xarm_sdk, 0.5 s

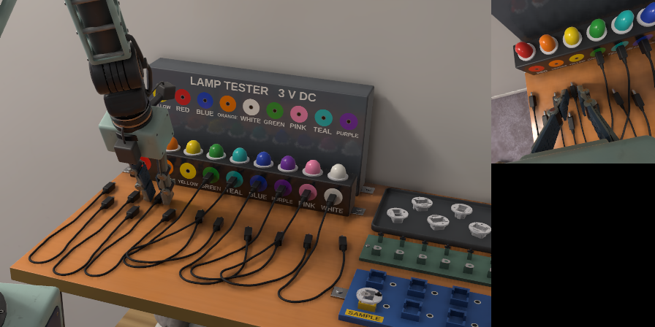R 653 -82 24, 42 -10 -90, -24 -97 0, 22. Camera -472 -319 610, 90 7 -42, 9 -100 2
arm.set_servo_cartesian([653.1, -82.1, 24.2, 179.8, -25.4, -13.6])
arm.set_gripper_position(135)

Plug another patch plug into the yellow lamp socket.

arm.set_servo_cartesian([653.6, -82.3, 22.2, 179.9, -25.5, -13.6])
arm.set_gripper_position(0)
